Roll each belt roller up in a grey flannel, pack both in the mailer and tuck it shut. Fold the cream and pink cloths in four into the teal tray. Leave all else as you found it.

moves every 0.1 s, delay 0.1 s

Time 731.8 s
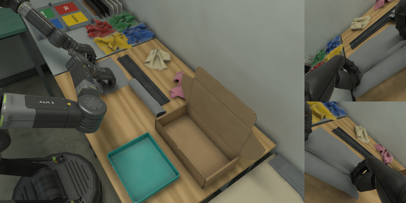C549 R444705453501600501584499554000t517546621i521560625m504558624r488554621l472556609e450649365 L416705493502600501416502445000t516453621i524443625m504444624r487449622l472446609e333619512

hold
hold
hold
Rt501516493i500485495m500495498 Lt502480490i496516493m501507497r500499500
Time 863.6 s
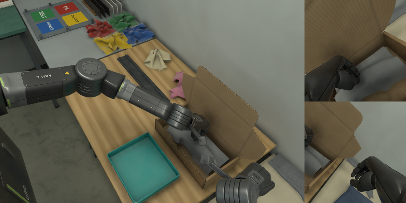C549 R569671318513599510577483561004t515537625i521556625m504556625r488557622l473559610e519628223 L545698374500600500417500444000t515461624i521446625m504446625r487452622l472449610e451627385

R497498502 L496483501502500497500t500502500i500498500m500497500r500491500l500496500
R496498503 L495480501502501497500r500493500l500493500
R496497504 L495478500503501496500t500501500m500498500r500493500
R497497503 L494477501503501495500t500502500i500498500m500498500r500496500l500495499
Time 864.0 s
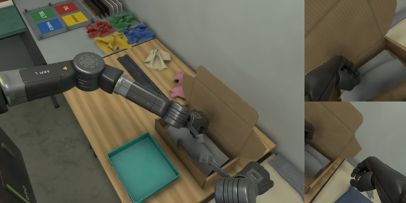C549 R569670319513599510577483562004t515537625i521556625m504556625r488557622l473559610e519628224 L544690375505600504417506445004t515463624i521444625m504444625r487445622l472443610e449623390

R497497504501500499500 L492478503503501495500l500496500
R497497505502499498500 L489476506504501494500t500503500i500497500m500497500r500497500l500496500e489486517
R497496506503499496500 L485476509504502493500m500498500e486485520
R497496506504499494500 L482476513505502493500t500502500i500497500m500497500r500497500l500497500
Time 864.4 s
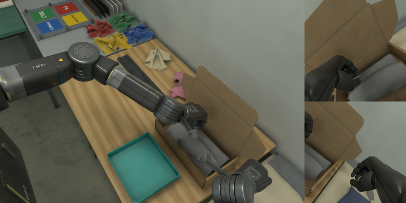C549 R568670321516598513576480562004t515537625i521556625m504556625r488557622l473559610e519628224 L540681377514599509417517447009t515465624i521442625m504441625r487441622l472439609e444618397

R497495507505498493500 L480476517505502492500
R496496508506498493500 L480476518505502492500t501502500i500497500m500498500r500497500l500497500
R497496509507498493500 L481478519504502492500
R497496510506498493500 L483479520504502492500t500503500i500497500m500497500r500498500l500498500
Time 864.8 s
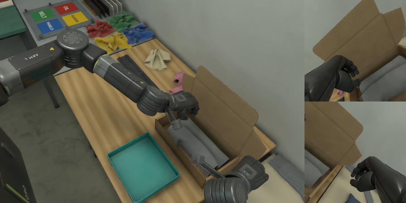C549 R568668325525594522572467561004t515537625i521556625m504556625r488557622l473559610e518631223 L533671385526595515418530451013t515467624i521439625m504439625r487438622l472436609e434614407

R496496510506499493500 L486481521504502492500m500498500r500498500e479493516
R495496512506499493500 L488482522504501493500t500503500i500498500m500497500r500498500l500498500
R495496513506499493500 L489483525504501493500i500498500r500498500l500498500
R494496514506499493500 L489483527505501492500t500503500i500497500m500497500r500497500l500497500
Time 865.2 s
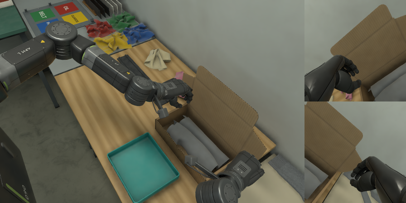C549 R567667330534589530567455559004t515537625i521556625m504556625r488557622l473559610e517635223 L528663394536591521421542455019t515470624i521436625m504436625r487436622l472434609e424612414

R493496515506499493500 L490483528505501492500
R493495516507499493500 L492484528504501492500t500503500i500497500m500497500r500497500l500497500e478498511
R494496517506499493500 L494486527503501493500e481496509
R495497517506499493500 L495489526503501494500t500503500i500498500m500497500r500497500l500497500
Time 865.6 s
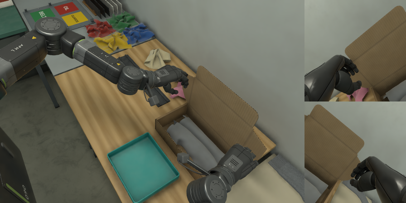C549 R565665337542582538561443556004t515537625i521556625m504556625r488557622l473559610e516641227 L526657406547585525426553459025t515473624i521433625m504433625r487432622l472430609e415611418

R495498517506499494500 L496492523503501496500i500498500
R495499517505499495500e497511513 L499494520502500497500
R496498519504500495500 L503497518
R498499520504500496500 L507500517
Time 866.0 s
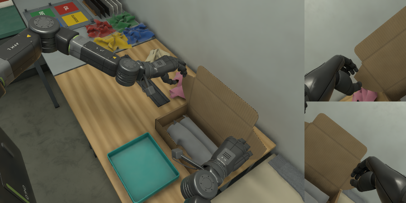C549 R563664345548576545555435552004t515537625i521556625m504556625r488557622l473559610e515646232 L526654415551582528428558461029t515475624i521431625m504431625r487430622l472429609e411611420

R499501521504500496500 L511502517
R500500521503500496500 L512502515
R500499519502500497500 L511503512
R502498515502500498500 L507504508
